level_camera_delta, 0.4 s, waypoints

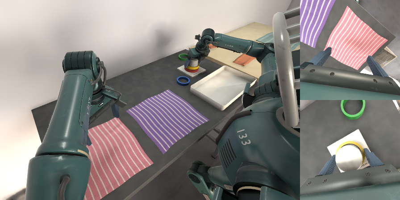R 263 493 869, -13 93 34, 93 0 37, 83. L -145 382 298, 0 100 0, -53 0 -85, 110. Base. Camera 540, 0 68 74, 100 0 0

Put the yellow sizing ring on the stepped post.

R500501501500500500514 L500500500 B500500500
